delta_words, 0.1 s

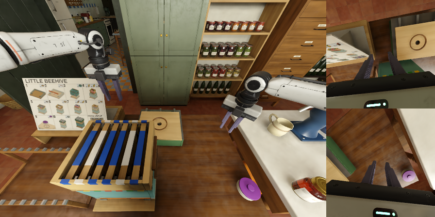R 319 450 328, -1 100 0, 76 0 -65, 31. L -248 347 439, 0 100 0, 100 0 -3, 50. Base. Camera 648, 0 69 72, 100 0 0

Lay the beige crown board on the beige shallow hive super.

R away 1 tipaway 1 cw 5 tipright 1 L right 20 down 14 near 2 tipaway 0 open 13 B500500500
